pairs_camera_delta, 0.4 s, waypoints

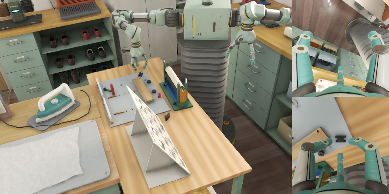R -46 -200 1797, 10 80 59, 65 -50 57, 49, tips 0 -32 147, 28 16 147, -28 16 146. L 510 -216 1435, 9 80 59, -97 -7 23, 142, tips 0 82 147, 71 -41 147, -71 -41 147. Base. Camera 1875, -9 -80 -59

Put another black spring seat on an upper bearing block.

R: position x=+5 y=+42 z=+31 rotation rx=-0.1 ry=-0.2 rz=+0.3 grip=-1 thumb thumb_x=+0 thumb_y=-1 thumb_z=-1 index index_x=+1 index_y=+0 index_z=+0 middle middle_x=+0 middle_y=+0 middle_z=+0 | L: position x=+0 y=+0 z=+0 rotation rx=+0.0 ry=+0.0 rz=+0.1 | base forward=+0 left=+0 turn_left=+0.0
